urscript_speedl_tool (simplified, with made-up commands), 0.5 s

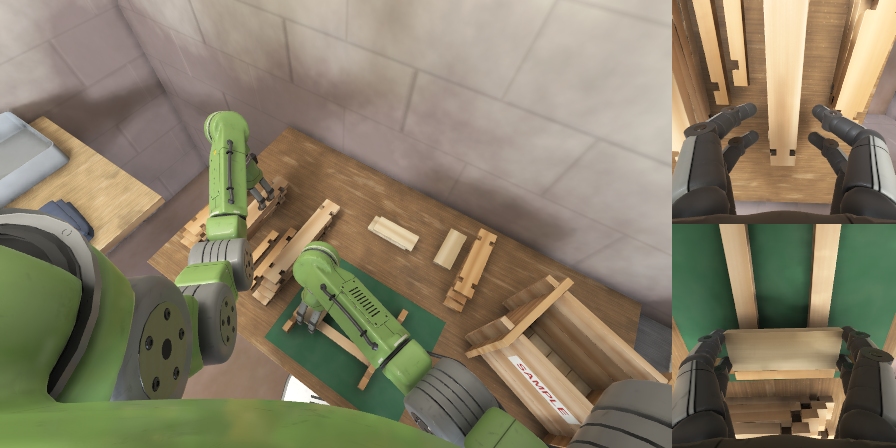R -35 805 220, 0 100 -1, -57 -1 -82, 126, tips 18 -72 147, 18 70 147, -18 71 147, -18 -72 147. L -237 735 511, 0 100 0, -84 0 54, 61, tips 18 39 146, 18 -39 147, -18 -39 147, -18 39 147. Base. Head 13 60. Camera 844, 0 87 50, 100 0 0

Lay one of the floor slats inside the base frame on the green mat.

right: speedl(in_tool([-0.004, -0.001, 0.019, 0.00, 0.00, 0.00]), a=5)
right: rq_move(29)
right: set_thumb([0.000, 0.000, 0.000])
right: set_index([0.000, 0.000, 0.000])
right: set_middle([0.000, 0.000, 0.000])
right: set_ring([0.000, 0.000, 0.000])
left: speedl(in_tool([0.000, 0.000, 0.000, 0.00, 0.00, 0.00]), a=5)
left: rq_move(130)
left: set_thumb([0.000, 0.000, 0.000])
left: set_index([0.000, 0.000, 0.000])
left: set_middle([0.000, 0.000, 0.000])
left: set_ring([0.000, 0.000, 0.000])
set_base([0.000, 0.000, 0.000])
set_head([0.00, 0.00])
